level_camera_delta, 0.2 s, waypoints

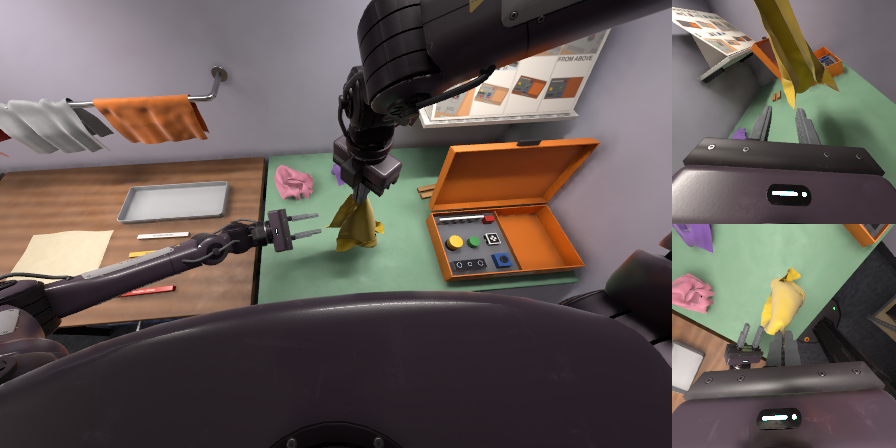R 49 378 267, 0 100 0, 70 0 -71, 2. L -58 557 298, 96 9 26, 17 55 -82, 34. Base. Head -6 62. Camera 709, 0 88 47, 100 0 0

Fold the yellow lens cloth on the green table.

R500500500500500500498 L503501499505496501500 B500500500
